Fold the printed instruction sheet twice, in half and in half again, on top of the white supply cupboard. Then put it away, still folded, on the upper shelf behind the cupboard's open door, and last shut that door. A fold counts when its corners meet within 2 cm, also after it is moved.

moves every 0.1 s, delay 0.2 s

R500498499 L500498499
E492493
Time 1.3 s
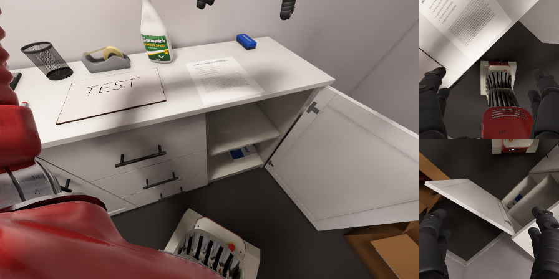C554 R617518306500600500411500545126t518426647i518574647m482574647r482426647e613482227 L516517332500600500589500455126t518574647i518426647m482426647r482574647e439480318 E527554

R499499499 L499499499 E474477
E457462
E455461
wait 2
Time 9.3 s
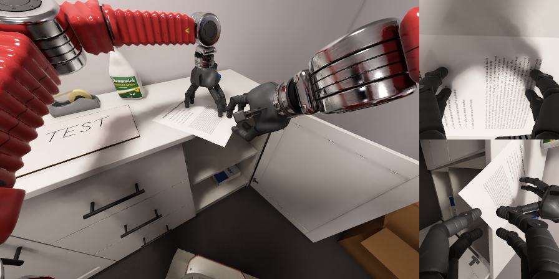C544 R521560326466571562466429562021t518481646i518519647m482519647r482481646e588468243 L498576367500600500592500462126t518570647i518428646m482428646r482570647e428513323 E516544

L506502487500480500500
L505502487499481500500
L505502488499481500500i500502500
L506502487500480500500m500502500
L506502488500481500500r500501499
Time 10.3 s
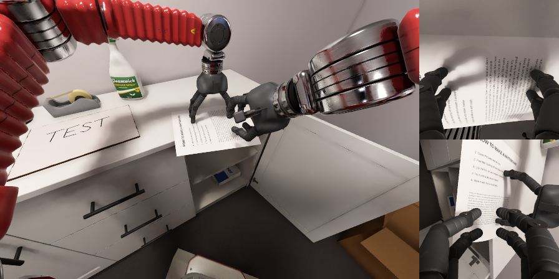C544 R521560326466571562466429562021t518481646i518519647m482519647r482481646e588468244 L504576355500600500595500532126t518571646i518429646m482429646r482571646e430506320 E516544

L503502492499488499500
Lm500503501
L500502499500499500500t500499501r500500501
Lr500499501
Lt500498501i500502501
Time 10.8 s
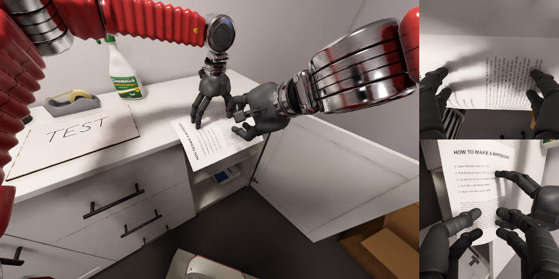C544 R521560326466571562466429562021t518481646i518519647m482519647r482481646e588468244 L505576352500600500588500548126t518571646i518429647m482429647r482571646e431505319 E516544

L499502499r500499500
hold
hold
hold
Li500502500m500502501r500498500
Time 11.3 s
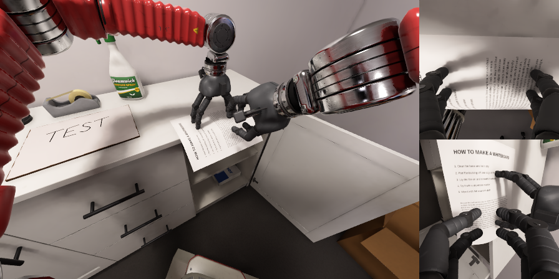C544 R521560326466571562466429562021t518481646i518519647m482519647r482481646e588468244 L505576351500600500588500548126t518571647i518430647m482430647r482571646e431504319 E516544

hold
Lt500497500
Lr500499501
hold
Li500500501
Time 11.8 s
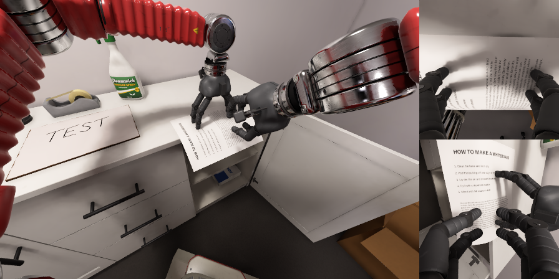C544 R521560326466571562466429562021t518481646i518519647m482519647r482481646e588468244 L505576351500600500588500548124t518570646i518431647m482430647r482570646e431504319 E516544

hold
Li500499500
Lt500501500r500500501
Lr500501500
Lt500502500
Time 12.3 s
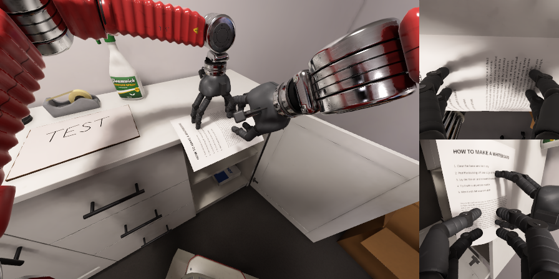C544 R521560326466571562466429562021t518481646i518519647m482519647r482481646e588468244 L505576351500600500588500548122t518569647i518431647m482430647r482570647e431504319 E516544

Lt500501500
Li500498499
Lm500501500
R497503504e507508511
R491513513e513523530
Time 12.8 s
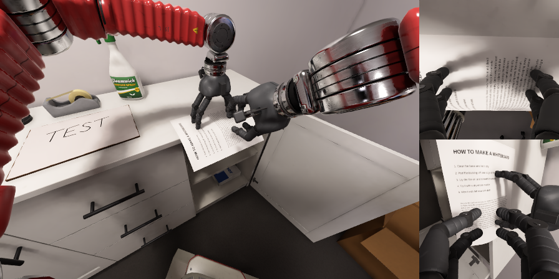C544 R521560326466571562466429562021t518481646i518519647m482519647r482481646e588468244 L505576351500600500588500548124t518571647i518430647m482430647r482570647e431504319 E516544

R486521521e514533543
R484522524e512537544 Li500500501r500500499
R485520522e509537539
R488519518e506534532
R490517515e503528525 Li500501500
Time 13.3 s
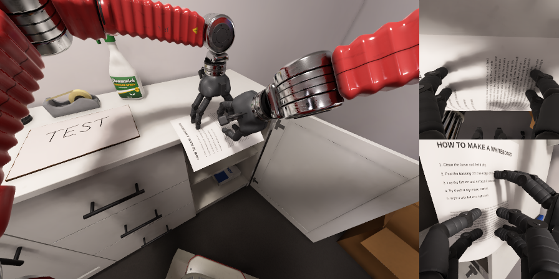C544 R514570336466571562466430562021t518481646i518519647m482519647r482481646e593485263 L505576351500600500588500548126t518570647i518429647m482430646r482570646e431504319 E516544

R492515513
R494512510 Lr500500501
R495510508
R496507506
Li500501500
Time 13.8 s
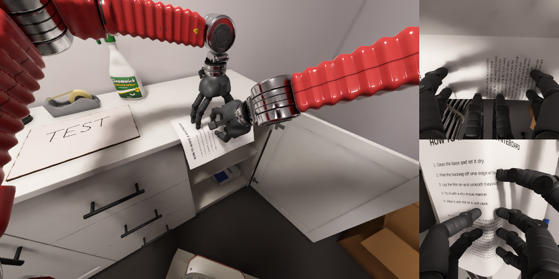C544 R510578342466571562466429562021t518481646i518519647m482519647r482481646e593494272 L505576351500600500588500548126t518571646i518429646m482430647r482571646e431504319 E516544

hold
hold
Lm500500501
Ri500501501
hold
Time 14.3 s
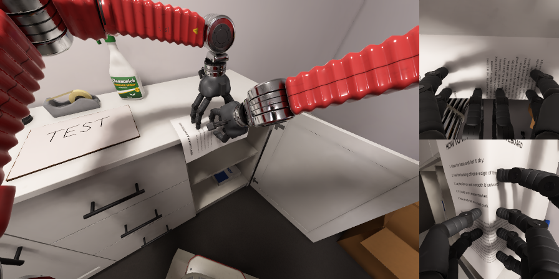C544 R510580344466570562466429562021t518481646i518518646m482519647r482481646e592496274 L505576352500600500588500548125t518571646i518429646m482430647r482570647e431505320 E516544

Ri500502501
hold
Lm500500499
Lt500499500i500501500m500499499
Rt500503500i500496500m500496500r500504500 L500493499t500496500i500505500m500502499r500497499
Rt500504500i500495500m500495500r500505500 L499479500t500492500i500508500m500506500r500493500
R501498498t500504500i500494500 L495465503t500490500i500510500m500509500r500490500
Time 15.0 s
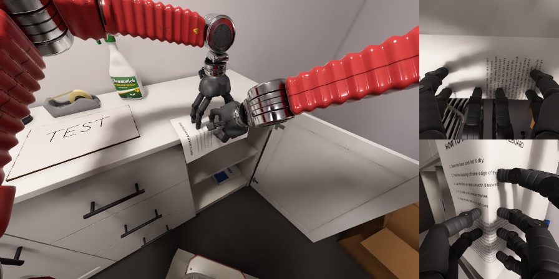C544 R510580344466571562466429562022t518481646i518520647m482519647r482481646e592496274 L505576351500600500588500548124t518570646i518430646m482430646r482570647e431504319 E516544

R502498496t500505500i500494500m500494500r500505500 L489459506t500490500i500510500m500510500r500490500
R502497496t500505500i500493499m500494499r500505500 L483455509t500493500i500510500m500510500r500489500e492485490
R502496496t500505500i500492499m500493499r500506500 L479455510t500495500i500511500m500511500r500489500e491486490
R502495496t500506500i500492499m500493499r500507499 L475454510t500495500i500511500m500511500r500489500e489488490
R501495496t500506499i500492499m500493499r500507499 L473456509t500494500i500505500m500512500r500489500e489489490
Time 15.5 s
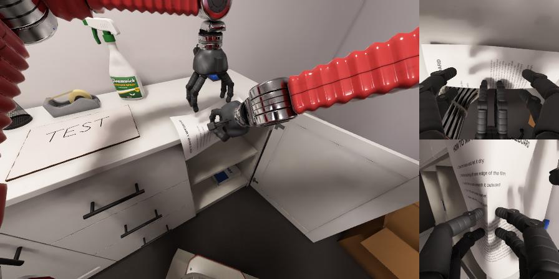C544 R510579343466571562466429562014t518486647i518517648m482516648r482486647e593495273 L501559354500600500588500548097t518557647i518444646m482442647r482557647e428499316 E516544

R500496497t500507499i500491498m500493499r500508499 L468463501t500493500i500505500m500505500r500495500
R500497498t500507499i500490498m500492499 L461471491t500492500i500504500m500505500r500496500
R500497498t500502499i500495498m500492499r500503499 L457483481t500503500i500503500r500497500
R501495496t500503499i500492497m500494498r500506498 L455492475t500489500i500523498m500524497r500477497
R504489492502500501500t500515492i500474487m500477488r500524488 L457498472t500501500i500501500m500501500r500499500
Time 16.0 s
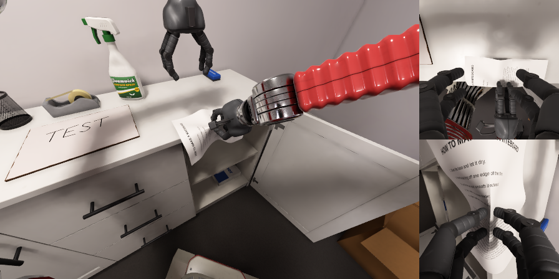C544 R511577341466571562466429562005t518492648i518513649m482512649r482490648e593493271 L482537355500600500588500548075t518546647i518455646m482455646r482544647e413493308 E516544

R506481489506500503500t500526485i500462476m500464476r500538476 L457499471t500497499i500497500e456508478
R505470490509500505500t500530480i500457467m500458467r500542467 L468498477t500498500i500493501m500492501r500508501e468506482
R502458496511500506500m500458468r500541468e519496483 L485498489t500498500i500496500m500495500r500505500
R500452502511500506500i500457468r500541469e513492483 Li500498500
R498450505510500506500i500458469m500459469e510492484
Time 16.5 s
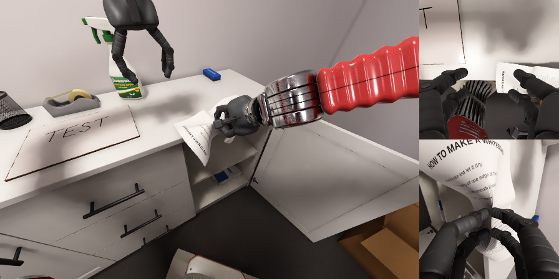C544 R513569338463564567469423556000t518495646i518509647m482508647r482494646e600493267 L462536342500600501588499548069t518544646i518459647m482459647r482541647e395496299 E516544

R497461503508499504500e506495489
R498482501
hold
hold
hold
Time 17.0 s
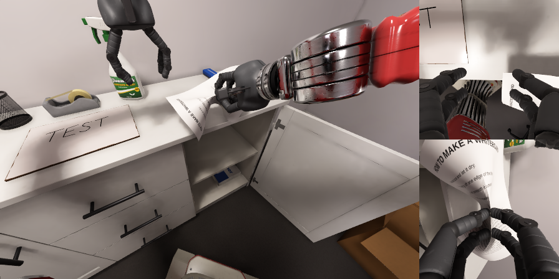C544 R512548339458550576476414544000t518495646i518508646m482508646r482494646e605489259 L461536342500600500588500548069t518543647i518457647m482457646r482543646e394497299 E516544

hold
R500499499
hold
hold
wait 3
R495484507505500503500 L496487497
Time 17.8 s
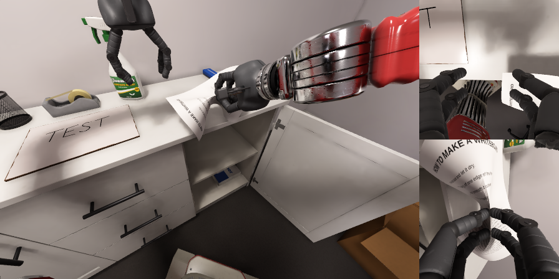C544 R512548339458550576476414544000t518495646i518508646m482508646r482494646e605489259 L461536342500600500588500548070t518543647i518457647m482457646r482543646e394496299 E516544

R490472517511500506500 L492474495
R483480530514500508500 L491469494
R478498538514500508500e492541539 L493473495
R478512540514500508500 L495484498
R481521533515500508500 L498493498
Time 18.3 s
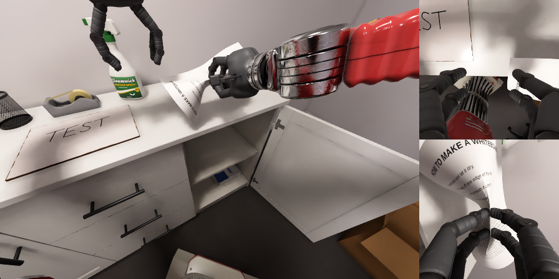C544 R505541352454532583485405528000t518495646i518507646m482508646r482494646e604500270 L458525340500600500588500548070t518543647i518457647m482457646r482543646e394494297 E516544

R493533511512500507500e503565525
R504542489509500505500e512560511 L501500500
R511538477507500504500e519552500 L508505502
R513534474506500503500e519545495 L517511506
R514527474505500502500e519535491 L521515508
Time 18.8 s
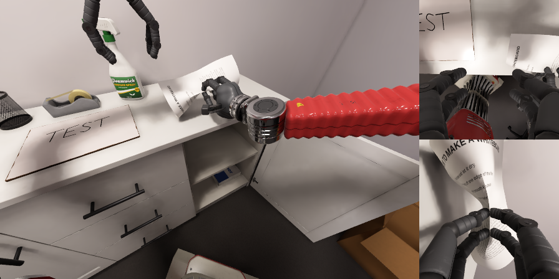C544 R503559356452510587495401509000t518494646i518507646m482508646r482494646e607531280 L459525341500600500588500548070t518543647i518457647m482457646r482543646e395493297 E516544

R514521473504500502500e518529489 L521515508
R514517472504500502500e518526487 L521514508
R514517474504500502500e516525486 L521515508
R510516482e511521489 L520515508
R505516488502500501500e507519493 L520514507
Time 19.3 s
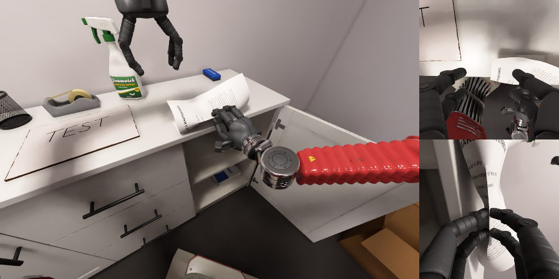C544 R511571341452502588499400501000t518494646i518507646m482507646r482494646e616547274 L471533345499600500588501548070t518543647i518457647m482457646r482543646e403493303 E516544

R503514494e502514497 L521514508
R501511497 L519513508
R500506498 L511507504
L503501500
hold
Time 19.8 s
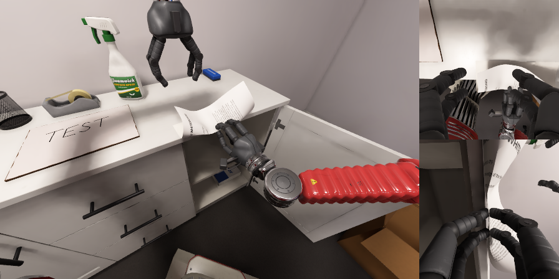C544 R513578338452500588500400500000t518494646i518507646m482507646r482494646e618554272 L480541350499600500588501548070t518543647i518457647m482457646r482543646e411494308 E516544

hold
hold
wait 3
R499498501 L516508500t500497500i500504500m500504500r500496500e512498504
R498499502 L533518501t500493500i500507500m500507500r500493500e525500510
R499500503 L540522502t500490500i500510500m500510500r500490500e531503513
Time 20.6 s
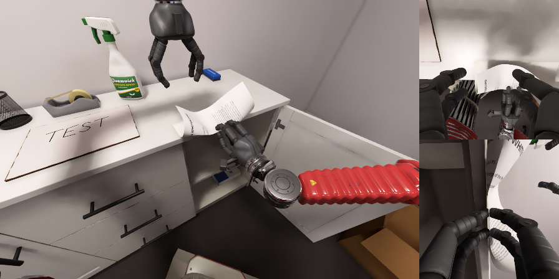C544 R513578338452500588500400500000t518494646i518507646m482507646r482494646e618554272 L481541350500600500588500548069t518543647i518457647m482457646r482543646e413494308 E516544

R498499503 L539522502t500489500i500511500m500511500r500489500e531504512
L538521501t500496499i500506499m500506499r500494499e532505511
L536520502t500486496i500521495m500521495r500479495e531507510
L533521505t500498500i500501500m500501500r500499500e530509510
L531520507t500498500i500503500m500502500r500497500e529510509
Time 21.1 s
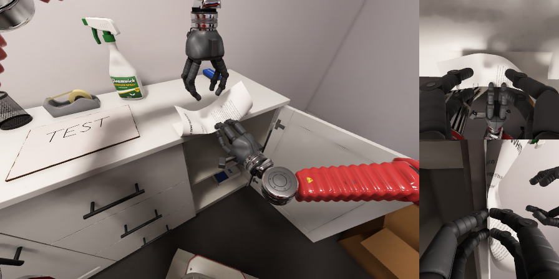C544 R512578339452500588500400500000t518494646i518507646m482507646r482494646e617554273 L500553351499600500588501548046t518531647i518469646m482469646r482531646e428496314 E516544

L528519508t500504502i500494502m500494502r500506502
L526520510i500497501
L525519511m500498501
L523518510
L520516508
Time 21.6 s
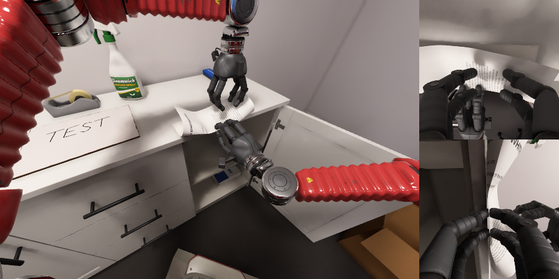C544 R512578339452500588500400500000t518494646i518507646m482507646r482494646e617554273 L518566356499600500588501548039t518528647i518473646m482473646r482527646e447503319 E516544

L517515508
L511514505
L505512502
L502506501
L500503500
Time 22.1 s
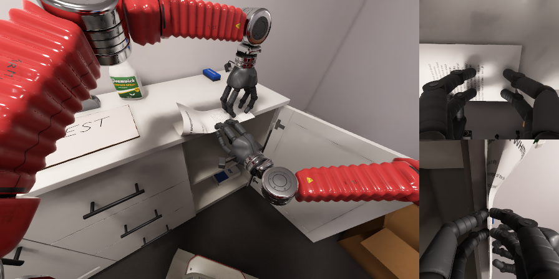C544 R512578339452500588500400500000t518494646i518507646m482507646r482494646e617554273 L527574360499600500588501548040t518528647i518472646m482472646r482527646e455509321 E516544

L500503500r500501501
R499499499 Lr500502501
hold
hold
Li500502500m500502500r500503501
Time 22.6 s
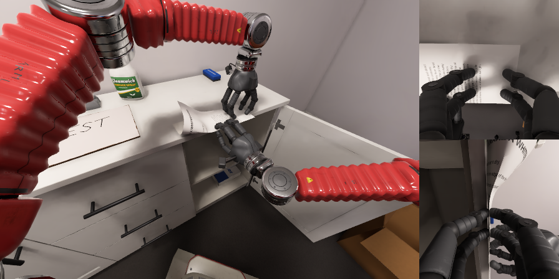C544 R512578340452500588500400500000t518494646i518507646m482507646r482494646e617554273 L528575361500600500588500548041t518527646i518471646m482471646r482527646e456510321 E516544

L498495499
L494482499i500502501m500503501
R500498499500500500500 L485474495m500501500
L472477487i500499500r500499500
L463487482m500499500e457483494
L460494481e456486493
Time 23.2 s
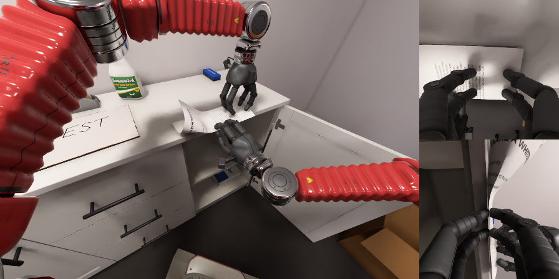C544 R512578339452500588500400500000t518494646i518507646m482507646r482494646e617554273 L523569359500600500588500548040t518528647i518473647m482473647r482529647e448505320 E516544

L461497480
L463500479
L468503480
L472505481
L473506481
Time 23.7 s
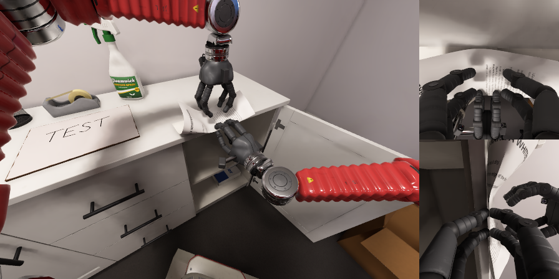C544 R512578339452500588500400500000t518494646i518507646m482507646r482494646e617554273 L503567348500600501588500548041t518528647i518472647m482472647r482528647e425500316 E516544

L475506482
L477507484
L480510486e479502493
L485511490
L492511494
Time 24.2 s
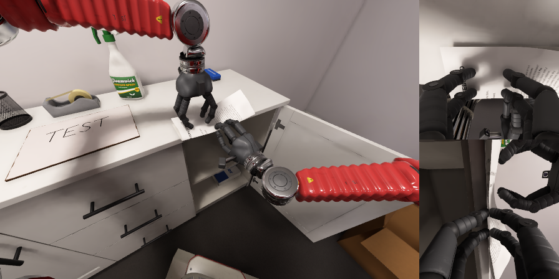C544 R512578339452500588500400500000t518494646i518507646m482507646r482494646e617554273 L489572339500600500588500548041t518528647i518472647m482472647r482528647e411501312 E516544

L496509498
hold
L499503499
Lr500499500
hold
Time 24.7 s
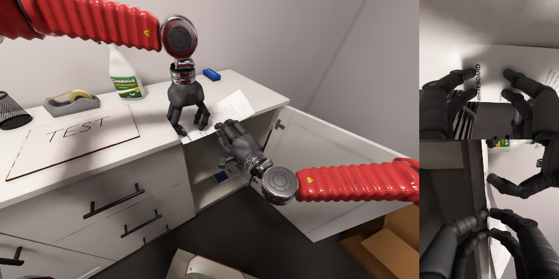C544 R512578339452500588500400500000t518494646i518507646m482507646r482494646e617554273 L486575337500600500588500548040t518528647i518472646m482473646r482529647e409503312 E516544

Li500500501
hold
Rt500526483i500463474m500463474r500537473 Lm500498501
R500498499t500513492i500479488m500479487r500521487 Lr500498500
R500497499t500496499i500501499m500500498r500499498
Rt500491500i500509501m500508500r500490500
Rt500491500i500511501m500510501r500489501
R500498499t500493501
Rt500498501i500504501m500503501r500496501 Lr500497500
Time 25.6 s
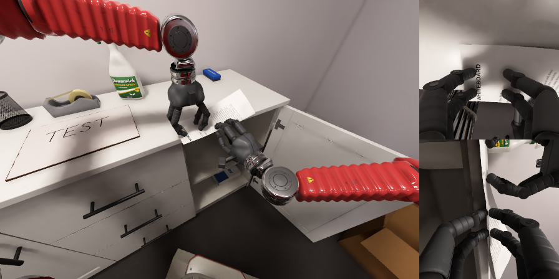C544 R512578339452500588500400500006t518488646i518510646m482511645r482489645e617554273 L486575337500600500588500548040t518528647i518472647m482473646r482529646e409502312 E516544

Rr500499500 Lm500497500
Ri500499500r500501500
hold
Lm500498501
Li500499500
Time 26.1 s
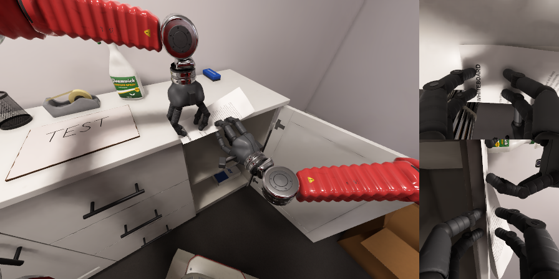C544 R512578339452500588500400500016t518484647i518517647m482516647r482484647e617554273 L486575337500600500588500548040t518528647i518472647m482472646r482529646e409502312 E516544

Lr500497500
hold
hold
Lr500497500
hold
